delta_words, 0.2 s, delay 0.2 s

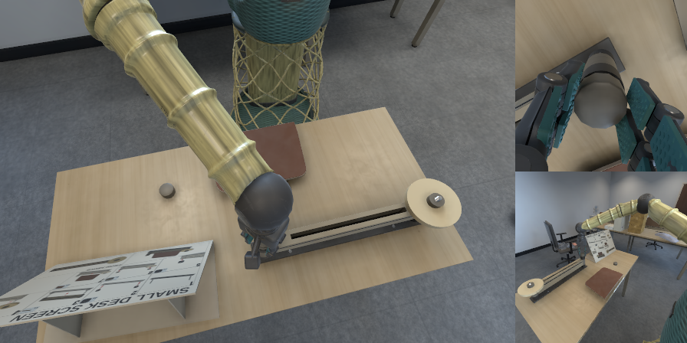R 4 606 145, 0 100 0, -84 0 54, 41. Base. Camera 1507, -1 89 46, 100 1 0

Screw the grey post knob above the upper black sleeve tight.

R left 1 cw 40 close 8 B500500500
